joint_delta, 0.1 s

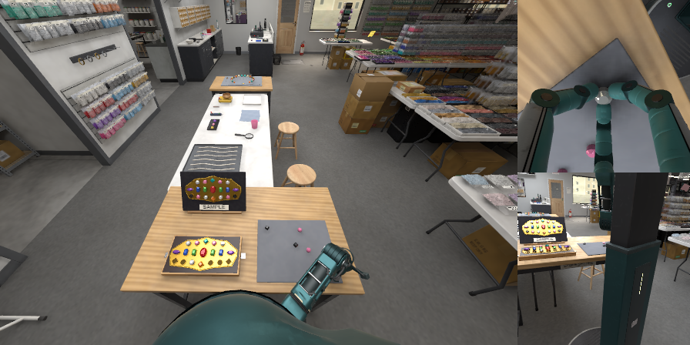R joints 67 9 90 -14 -61 -158, 221 -395 15, 0 0 -100, -6 100 0, 15, tips 0 -16 152, 13 8 152, -14 8 152. Torso joints 791. Base. Head -19 45. Camera 107 -27 833, 67 -23 -71, -33 -94 0

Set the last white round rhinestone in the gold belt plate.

R500500499500502500486t500509496i487492493m513493494 B500500500
